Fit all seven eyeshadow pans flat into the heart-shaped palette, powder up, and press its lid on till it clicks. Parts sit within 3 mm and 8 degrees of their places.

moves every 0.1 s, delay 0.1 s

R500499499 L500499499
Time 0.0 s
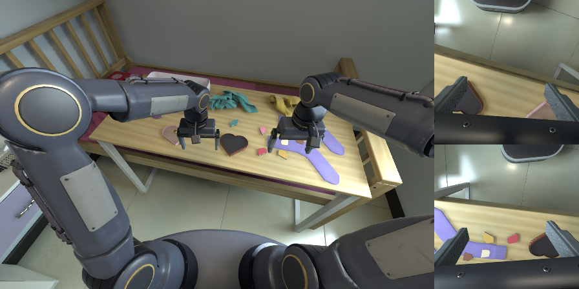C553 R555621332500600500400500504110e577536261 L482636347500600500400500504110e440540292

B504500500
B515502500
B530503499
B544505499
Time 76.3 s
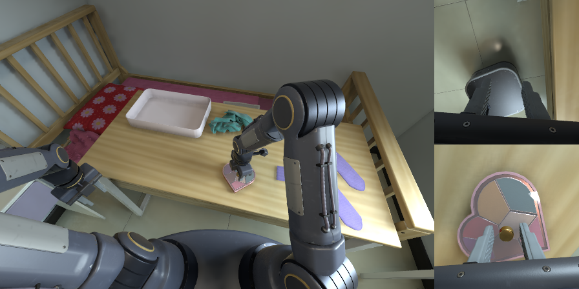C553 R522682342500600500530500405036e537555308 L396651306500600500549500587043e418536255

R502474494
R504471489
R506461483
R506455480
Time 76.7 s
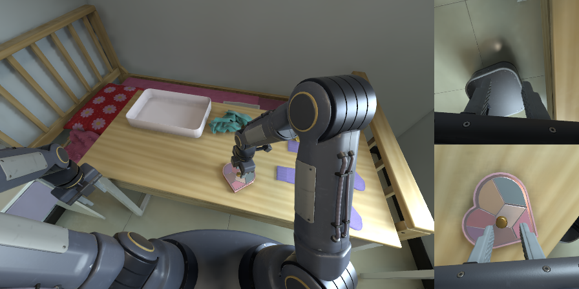C553 R523672340500600500530500405036e540548301 L396651306500600500549500587043e418536255

R506460482
R505471487
R503486492
hold
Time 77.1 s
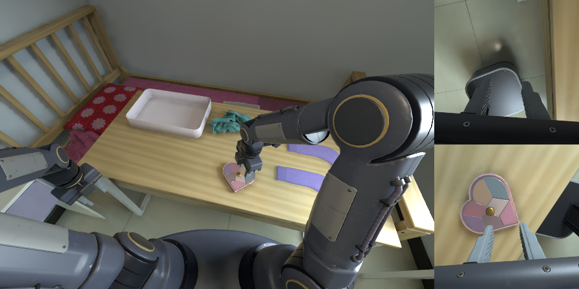C553 R525655333500600500530500405036e548539287 L395651306500600500549500587043e417536256

hold
hold
hold
R500499499
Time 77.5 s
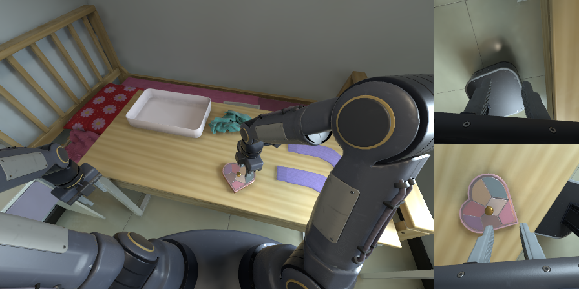C553 R525655333500600500530500405036e548539286 L396651306500600500549500587043e417536256

hold
hold
hold
hold
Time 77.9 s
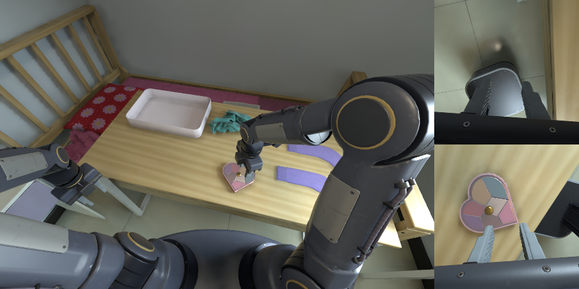C553 R525655333500600500530500405036e548538286 L396651306500600500549500587043e418536256

done
